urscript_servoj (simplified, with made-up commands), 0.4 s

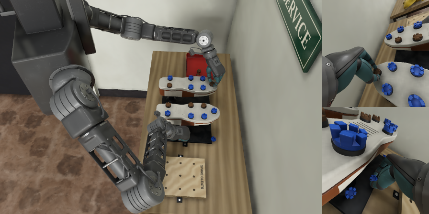R joints 34 50 -85 113 -3 -58 104, 413 -144 27, 5 21 -98, 99 -17 2, 9, tips 15 29 124, 15 63 125, 7 44 66, -10 41 58. L joints 51 15 -49 64 66 -64 -39, 633 31 169, -1 0 -100, -38 92 0, 9, tips 12 -29 124, 15 -63 125, 6 -44 66, -10 -42 58. Torso joints 432. Base. Camera 153 -757 1107, 16 60 -79, 96 -27 -1
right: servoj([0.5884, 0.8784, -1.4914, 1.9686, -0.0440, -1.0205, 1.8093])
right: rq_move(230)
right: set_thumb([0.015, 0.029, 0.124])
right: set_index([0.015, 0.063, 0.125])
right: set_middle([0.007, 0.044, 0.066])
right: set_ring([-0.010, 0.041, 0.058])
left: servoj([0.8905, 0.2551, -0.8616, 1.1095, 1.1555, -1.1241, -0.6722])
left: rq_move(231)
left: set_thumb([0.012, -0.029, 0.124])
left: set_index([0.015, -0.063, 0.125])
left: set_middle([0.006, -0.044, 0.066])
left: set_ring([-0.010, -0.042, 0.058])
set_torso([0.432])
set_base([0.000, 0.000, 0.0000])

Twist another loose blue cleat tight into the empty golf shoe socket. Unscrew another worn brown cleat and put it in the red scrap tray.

right: servoj([0.5943, 0.8968, -1.4842, 2.0005, -0.0292, -1.0338, 1.7988])
right: rq_move(255)
right: set_thumb([0.017, 0.050, 0.118])
right: set_index([0.019, 0.042, 0.118])
right: set_middle([0.007, 0.045, 0.063])
right: set_ring([-0.010, 0.042, 0.056])
left: servoj([0.8022, 0.2970, -0.8821, 1.3341, 0.7119, -1.0705, 0.0821])
left: rq_move(255)
left: set_thumb([0.019, -0.050, 0.118])
left: set_index([0.019, -0.043, 0.118])
left: set_middle([0.006, -0.045, 0.063])
left: set_ring([-0.010, -0.043, 0.055])
